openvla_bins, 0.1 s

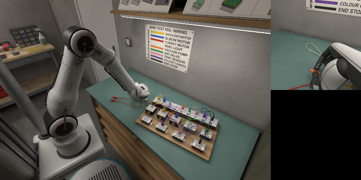R 8 46 1102, -25 48 84, 72 -49 49, 0, tips 24 52 155, 26 78 157, 10 63 91, -15 60 81, -31 59 73. Base. Camera 731, -7 -80 -60

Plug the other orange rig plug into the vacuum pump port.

128 130 130 128 131 130 0 128 126 129 128 130 129 128 128 128 128 128 128 128 128 128 128 128 128
